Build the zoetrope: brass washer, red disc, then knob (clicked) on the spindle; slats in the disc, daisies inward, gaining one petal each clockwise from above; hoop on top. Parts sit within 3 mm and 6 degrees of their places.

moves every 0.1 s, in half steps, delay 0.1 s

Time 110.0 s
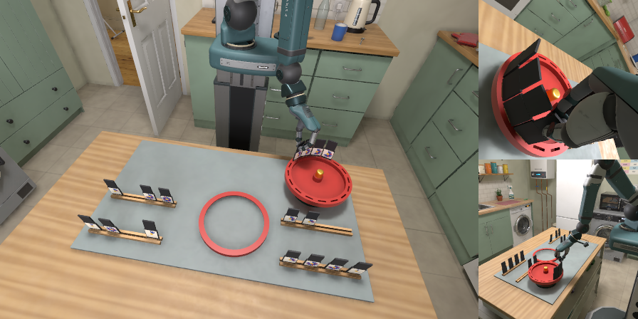C546 R559631395492599488564496424000t515540625i521554625m504554625e532494438

R524500511515524482500
R526500511515524482500
R526500511513524480500
R526500509511524480500
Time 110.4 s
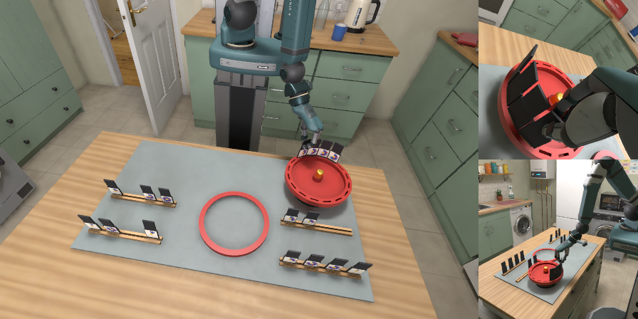C546 R564631397502600498551497414000t516540624i521555625m504553625e533494439

R526500507511524480500
R526500505511526478500
R526500503511526478500t499511496i500492497m500498499
R526500503509524476500
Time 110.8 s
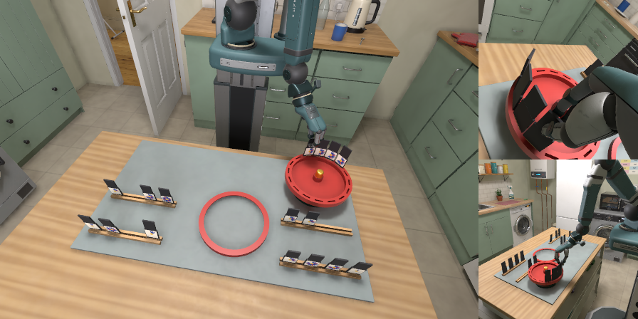C546 R570631399518598505534498406000t516540624i521556626m504553625e536495439

R526500501507522476500
R524500499505520478500
R518500499503516480500
R514500500503512484500
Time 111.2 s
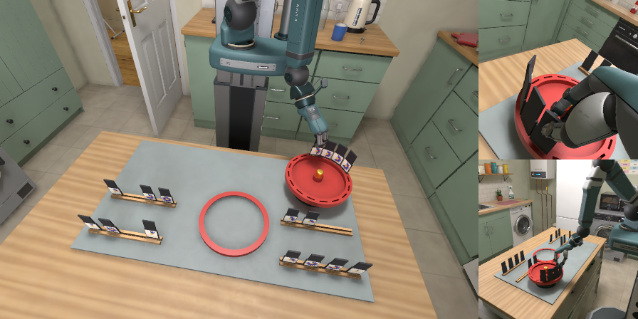C546 R576631398537593506516499401000t516540624i522556626m504552625e539497438

R512500500502510488500
R508502500502506492500t499508498i499493498m500499500
Rt499503499i500498499
Rt500499500i500501500m500501500
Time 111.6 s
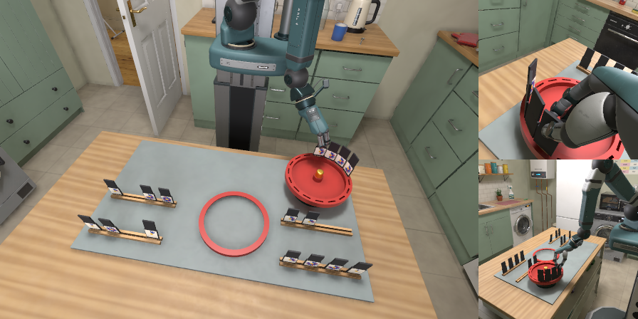C546 R578631398544590504510500400000t516540625i522556626m504552625e540498437

Rt500497500i500503500m500504500
Rt500495500i500505500m500506500
Rt499490499i500510499m500511500
Rt499492499i500506499
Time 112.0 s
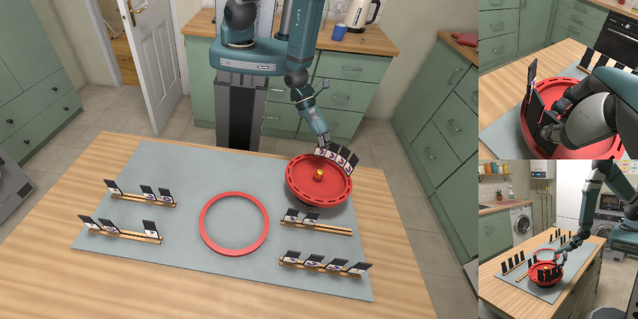C546 R578631398544590504510500400006t516537625i522559626m503555625e540499437

Rt499495500
hold
hold
hold
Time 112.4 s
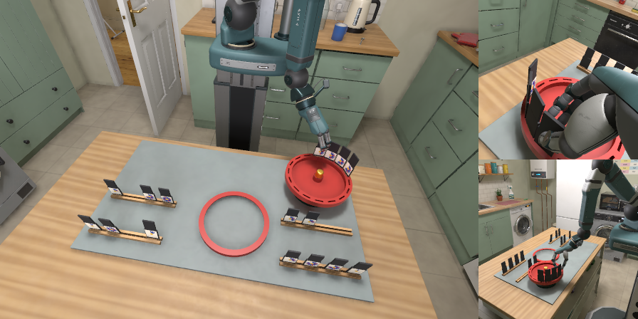C546 R578631398544590504510500400021t515529625i522565625m503564625e540499437

hold
R500480500
R500464498
R494460490500502500500
R485466474500506502500t500502500m501501501
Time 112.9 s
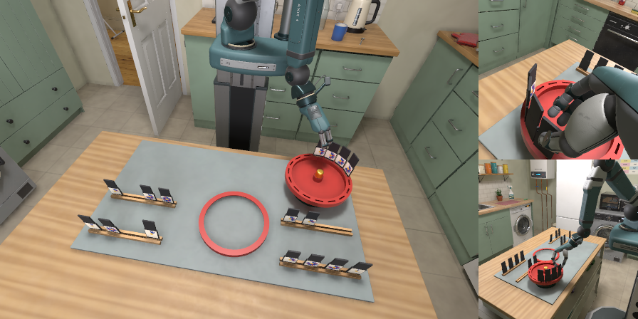C546 R579627398544590504510500400021t515529625i522565625m503564625e538496440

R470480447500510504500t500506499i499499500m501500500
R457492421500514506500t500501500i499498501m500499501
R447502408498514506500
R445508406498514506500i500499500m500499500
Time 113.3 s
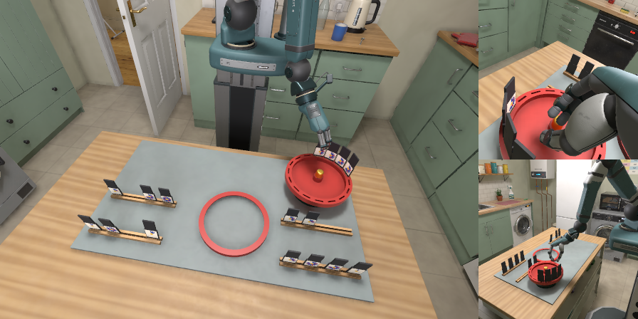C546 R572623386541591501502500400017t515532624i521564626m504564625e531493438

R451510418500512506500
R460508435500510506500
R468506453
R475506463498504502500
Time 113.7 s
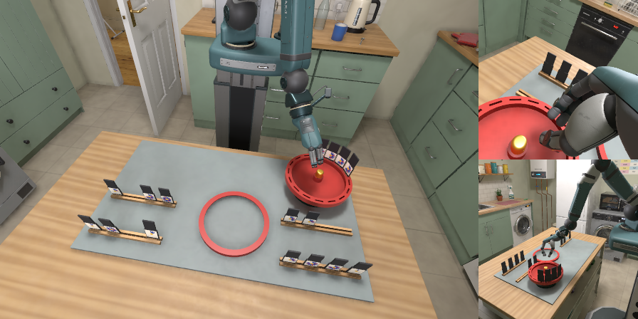C546 R564624371538592498494500400018t515531625i521563625m504563625e528496433

R470508449498506504500
R458512429500508504500
R449520416502510506500
R445524408500510506500
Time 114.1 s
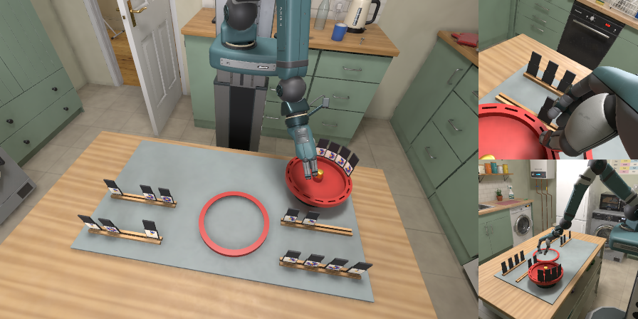C546 R556627358535594496489500401018t515531625i521563625m504563625e524502426

R449528412500508506500
R456530425500506506500
R468532453
R483530481
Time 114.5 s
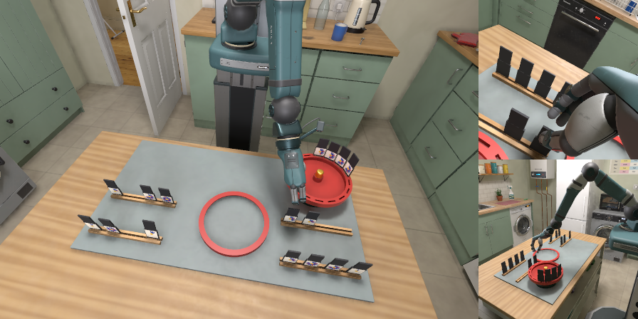C546 R547633341531595496484501401018t515531625i521563625m504563625e520511418

R492520496
hold
R498500500
hold
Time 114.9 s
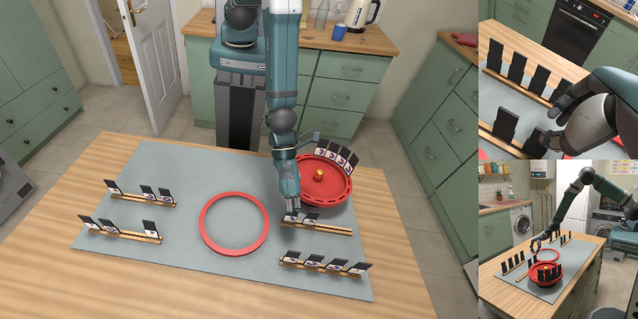C546 R545637340530595495484500401018t515531625i521563625m504563625e520513416

R500502500
R502512498
R504522498500498500500
R504530498
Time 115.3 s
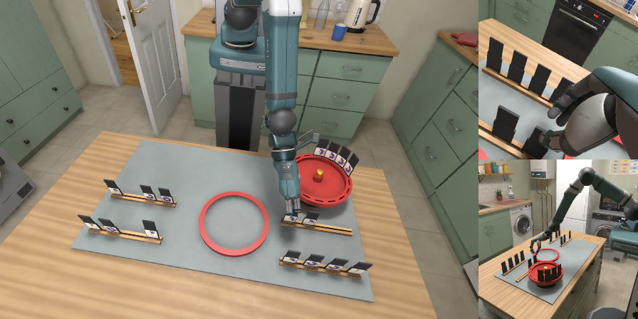C546 R546638339530595495484500401018t515531625i521563625m504563625e520513416

R500534500t500506500i500496500m500495500
R498532500500500500500
R498524500t500506500i500495500m500495500
R500514500t500506500i500495500m500495500
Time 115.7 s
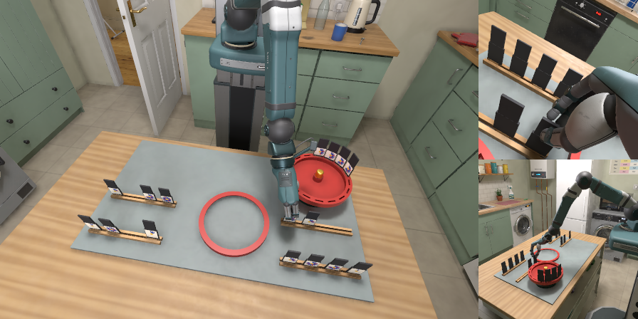C546 R546645339530595495484500401010t515535625i521560625m504559625e521518413

Rt500505500i500495500m500495500
Rt500506500i500495500m500495500
R500496500t500502500i500495500m500495500
R500480500t500505498i500498499m500499499
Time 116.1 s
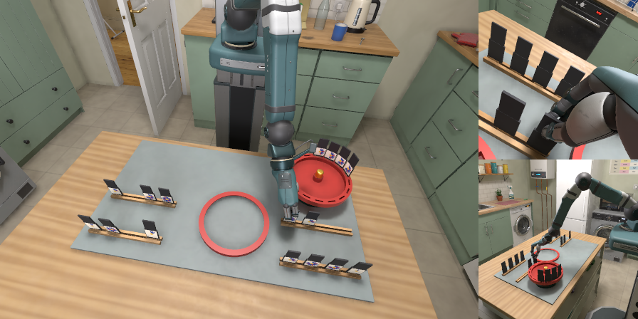C546 R546646339530595495484500401001t515539625i521556626m504555626e521520412

R500460502t501509496i500497498m500498498
R502434512500498500500t501514495i500495497m500498498
R507416524m500497498
R517412545500494500500t501511496i499493497m500496498
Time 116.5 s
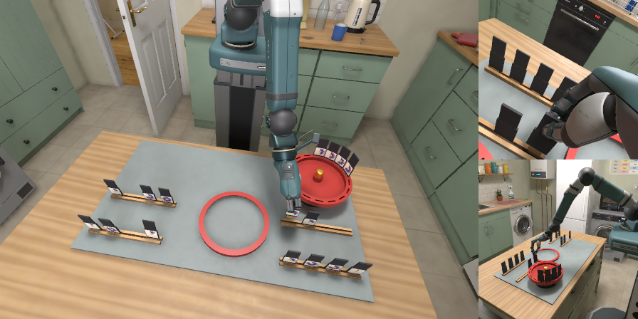C546 R546636341530595495485500401000t515541624i521555625m504555625e521514416

R526420567500492500500
R533434587500490500500
R535450595498488500500
R533466587498488498500
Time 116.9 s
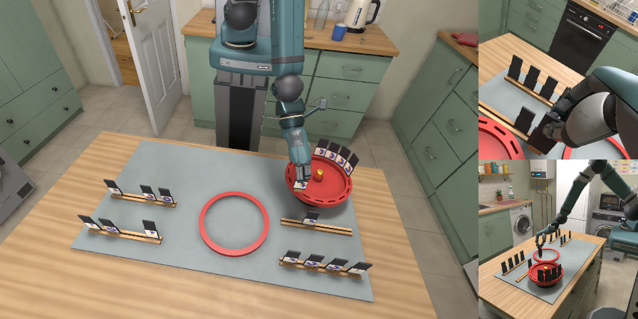C546 R552619358531595496492498400000t515541624i521555625m504555625e521495432

R530478573500490500500
R524488555502492500500
R519492541500494500500
R522492549500492500500
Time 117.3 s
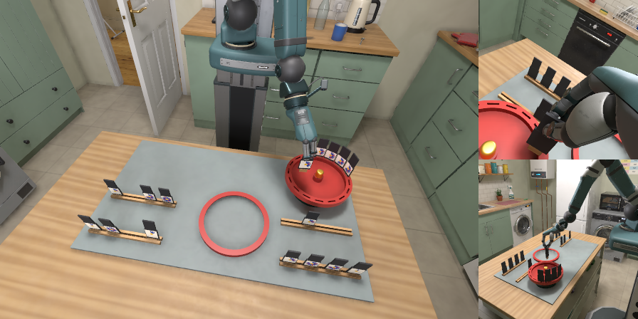C546 R557615370531595497498497400000t515541624i521555625m504555625e522490439

R526490567500488500500
R535488589500486498500
R539490601500482498500
R537496595500482498500
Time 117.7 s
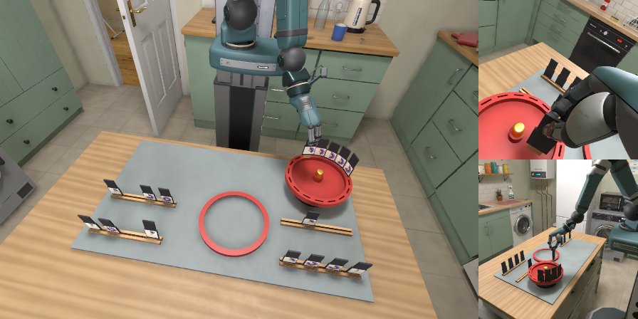C546 R562613385532595499507497400000t515541624i521555625m504555625e523486445

R531508581500484498500
R522526551500488498500
R513542524
R508546508
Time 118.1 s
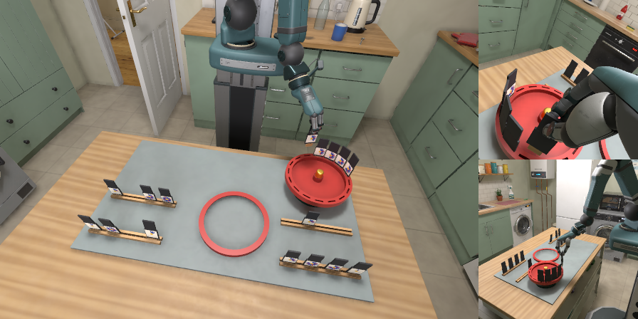C546 R567617399533595501516496401000t515541624i521555625m504555625e527485450

R504542502
R500524502
R500508502
hold
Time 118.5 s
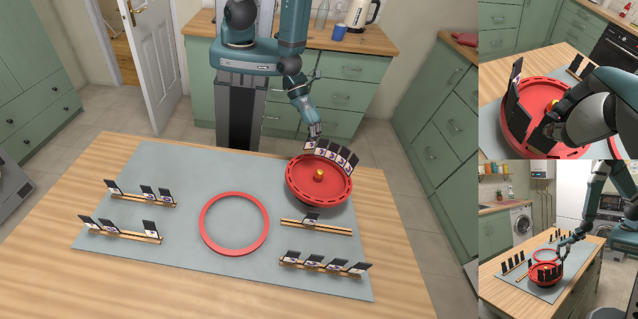C546 R568624399533594502517496401000t515541624i521555625m504555625e532490443

R500500500
hold
R504506498496494502500
R508510498492488504500
R508512498494490504500
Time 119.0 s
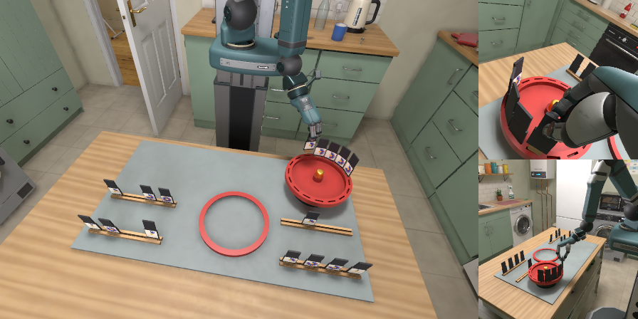C546 R568624399532595501518495402000t515541624i521555625m504555625e532491442

R504512498
R500512500
R498510500
R500510500
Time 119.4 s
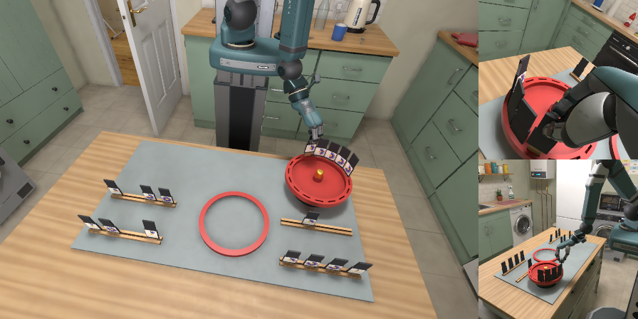C546 R569627399530595500522493403000t515541624i521555625m504555625e534493440

R500510500
hold
hold
hold
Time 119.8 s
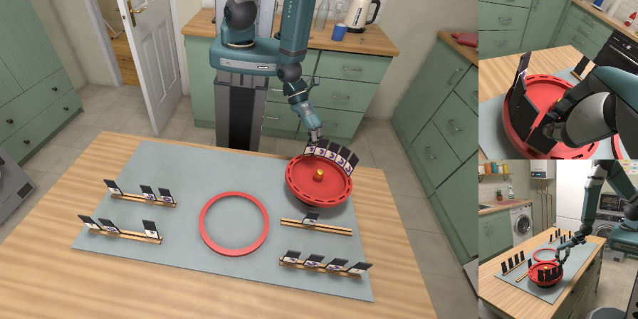C546 R569629399530595500522493403000t515541624i521555625m504555625e535495439

R500508500t500510497
R500514500500502498500
R504510500502504496500
R508502500504508492500
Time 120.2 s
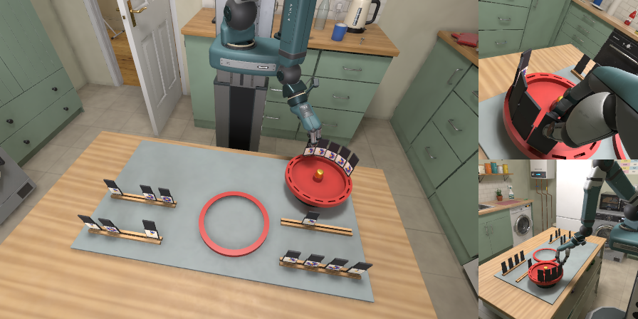C546 R569630399531595500521493403000t515541624i521555625m504555625e536496437

R512500502506510488500
R516500501506514486500
R518502499507516482500
R520502499507518480500
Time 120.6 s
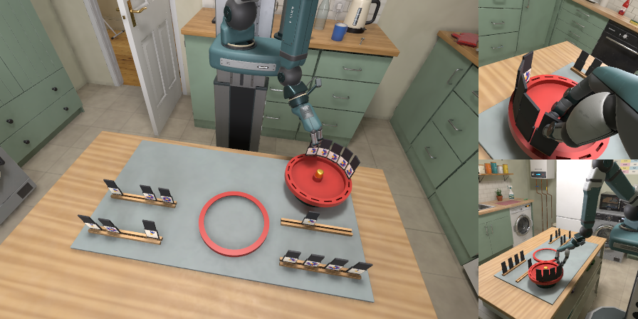C546 R573630399541591501511496401000t515540625i521555625m504554625e538498437

R518502501507516480500
R516502499505512484500
R510500500504510488500
R506500500502506492500t500508497i500495498m500498499
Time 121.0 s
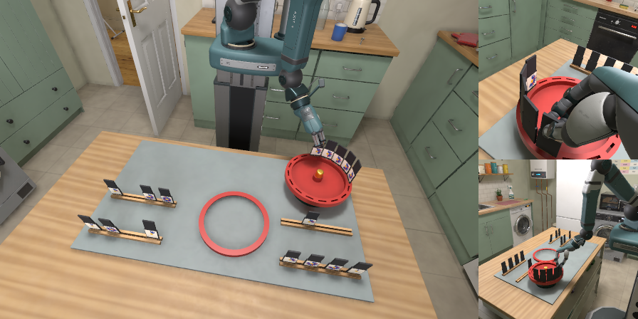C546 R576630399552585500501500400000t515540625i521555625m504554625e540500436

Rt500503499i500498500m500499500
R502500500500502498500t500499500i500501500m500501500
Rt500497500i500503500m500504500
Rt500495500i500505500m500506500
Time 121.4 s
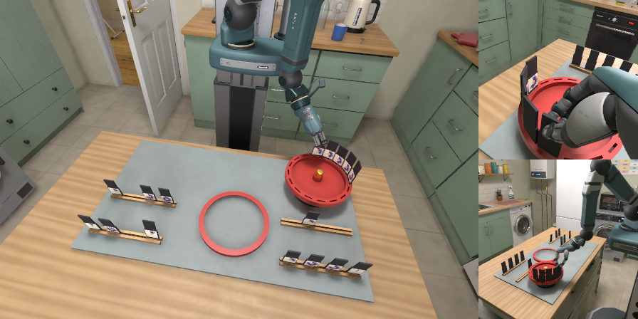C546 R577630399554584500499500400002t515539625i521557625m504555625e540500435

Rt500490499i500509500m500509500
Rt500493500i500506500m500506501
Ri500502500
hold
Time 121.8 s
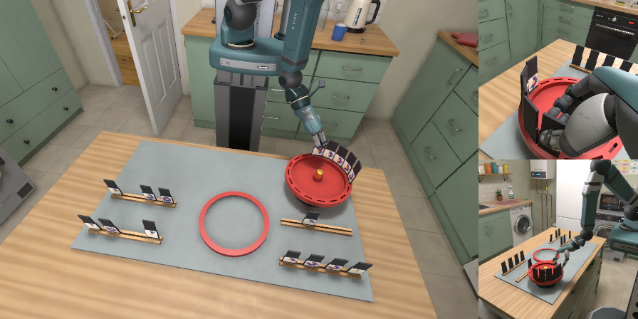C546 R577630399554584500499500400018t515530625i521564625m504563625e540500435

hold
R500482500
R500464498
R496460490
R489466474500504504500
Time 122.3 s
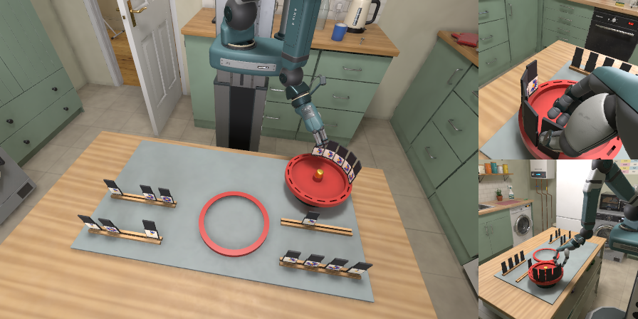C546 R577626398554584499499500400018t515530625i521563625m504563626e537496439

R478478443500508506500
R467488417498510508500
R459498401498510510500
R457502395498510512500
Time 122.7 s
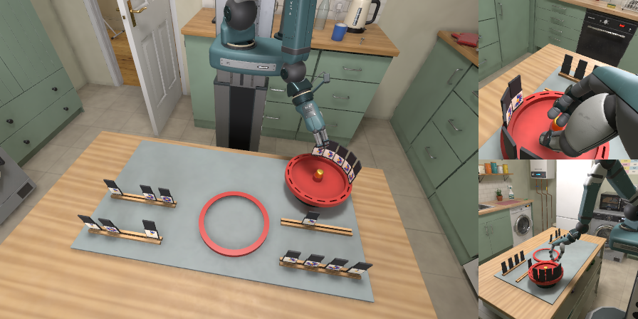C546 R572622385550587496493499400018t515530625i521563625m504563626e531494437

R455506391500510512500
R453510391500508512500
R453510391500508512500
R453510391500506510500
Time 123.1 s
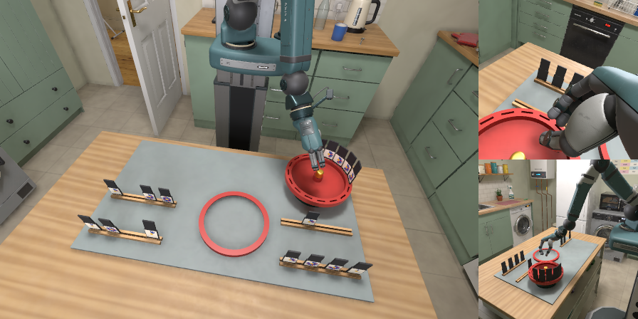C546 R564623366543590494488499401018t515530625i521563625m504563626e527498431

R453512391500506510500
R453512393500504510500
R453512393500502512500
R453512391500502512500
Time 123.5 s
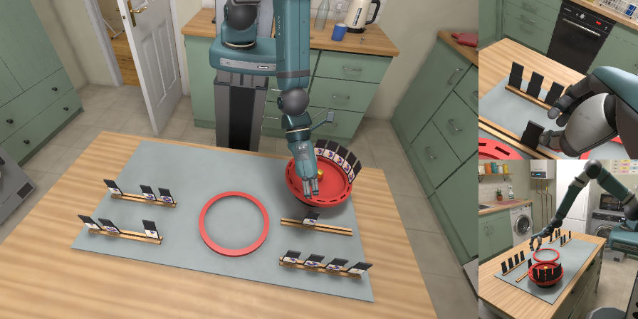C546 R553626340535594494484499401018t515530625i521563625m504563626e522508420

R453516391500502510500
R455520395500500510500
R459524407502500508500
R465528421502500506500
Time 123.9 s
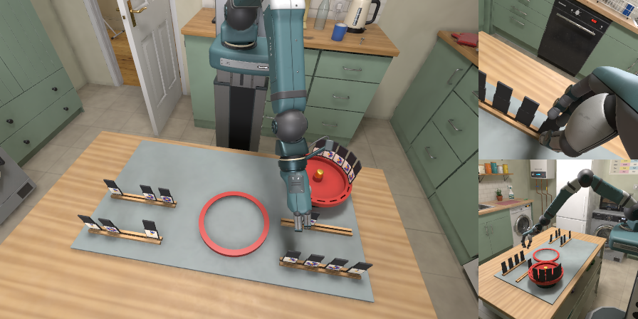C546 R544630318528596495484500401018t515530625i521563625m504563626e518521411

R478532451500500504500
R489532478
R496520494
hold
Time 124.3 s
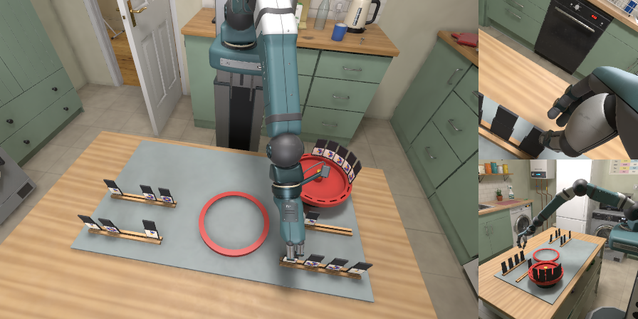C546 R540636309525597497484501401018t515530625i521563625m504563626e517529407

hold
hold
R502510498500498500500
R506522498
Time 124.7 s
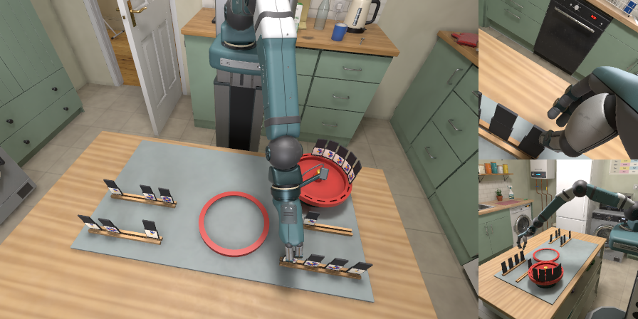C546 R540637309525597496484500401018t515530625i521563625m504563626e517530407

R506532498500498500500
R502536498t500507500i500496500m500494500
R500532500
R500526500t500507500i500495500m500494500
